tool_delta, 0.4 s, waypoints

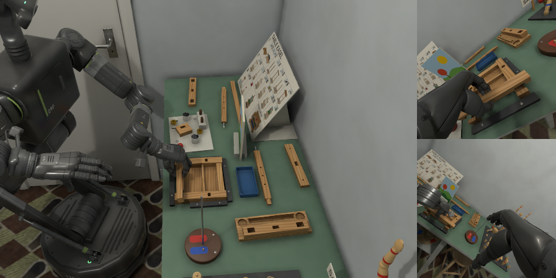R -313 708 568, 41 91 9, 89 -42 18, 96, tips 15 -12 123, 21 106 124, 4 106 125, -13 107 122, -28 104 102. L -105 964 796, 17 98 -2, -98 17 -7, 15, tips 15 -30 124, 23 -60 125, 6 -60 125, -10 -43 56, -22 -42 51. Base. Camera 1021, 0 71 71, 100 0 0

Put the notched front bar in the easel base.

R500500500500500500500 L501502507499500500485t503479493i498511496m500508496r500500500l500500500
